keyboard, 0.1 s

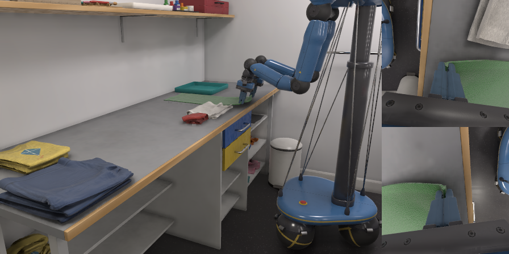R 392 434 2131, -19 98 10, 87 21 -45, 4. L 296 434 1944, -19 98 10, -87 -21 45, 4. Base. Camera 1273, -1 29 96, 100 2 0

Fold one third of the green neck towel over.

R> d8 r10 s4 i1 j1 x3 L> d8 r11 s4 i1 j1 x2
